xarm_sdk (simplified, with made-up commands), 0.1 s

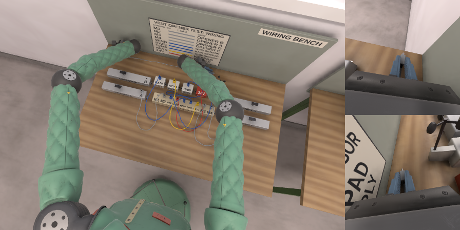R 985 -121 19, 17 -80 -57, -98 -21 -1, 13. L 964 532 38, 0 82 -57, 100 -1 0, 13. Base. Camera 304 -46 1265, 27 7 -96, 24 -97 0
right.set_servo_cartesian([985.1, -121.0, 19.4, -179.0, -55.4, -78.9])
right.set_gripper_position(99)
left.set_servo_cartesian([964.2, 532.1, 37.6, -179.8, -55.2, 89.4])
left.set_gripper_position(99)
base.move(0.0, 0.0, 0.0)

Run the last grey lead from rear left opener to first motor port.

right.set_servo_cartesian([985.6, -121.2, 17.6, -180.2, -55.3, -78.4])
right.set_gripper_position(0)
left.set_servo_cartesian([964.5, 532.2, 37.4, -179.8, -55.2, 89.4])
left.set_gripper_position(2)
